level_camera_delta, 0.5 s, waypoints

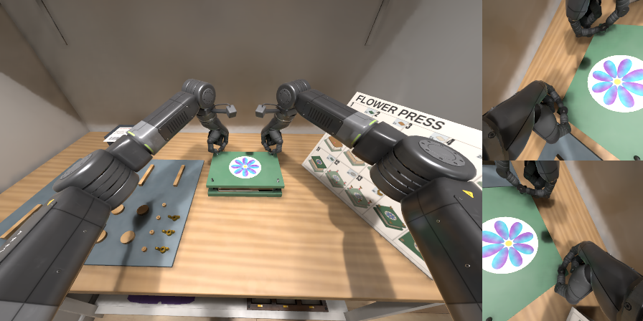R 117 369 473, 17 94 -31, -46 35 81, 5, tips 17 32 107, 19 59 108, 6 45 65, -10 42 58, -22 41 52. L -90 369 476, -18 93 -30, -47 -36 -80, 6, tips 17 -31 107, 18 -60 108, 6 -45 64, -11 -42 58, -22 -41 52. Base. Head 0 30. Camera 434, 0 65 76, 100 0 0

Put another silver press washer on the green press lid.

R503501497502500501495t500503498i500495497m500500500r500500500l501499500 L498501497502500498494t500498499i501504498m500500500r500500500l500500500 B500500500
